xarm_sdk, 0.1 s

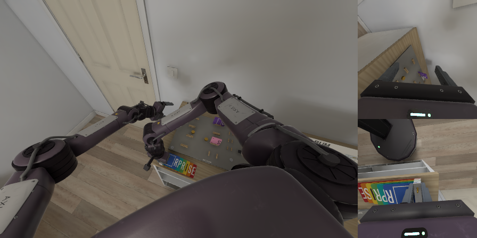R 387 -45 45, -1 -1 -100, 73 68 -2, 19. L 622 -195 184, 24 -80 -55, 5 -56 83, 96. Base. Head -26 52. Camera 126 -34 754, 56 -27 -79, -44 -90 0
right.set_servo_cartesian([387.0, -44.6, 45.3, -179.1, 0.1, 132.9])
right.set_gripper_position(146)
left.set_servo_cartesian([622.5, -195.0, 184.2, 123.7, -5.4, 12.9])
left.set_gripper_position(745)
base.move(0.0, 0.0, 0.0)
head.move(-25.8, 51.5)

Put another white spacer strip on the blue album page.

right.set_servo_cartesian([386.9, -44.7, 45.3, -179.1, 0.0, 132.5])
right.set_gripper_position(246)
left.set_servo_cartesian([622.5, -195.1, 184.2, 123.6, -5.4, 12.9])
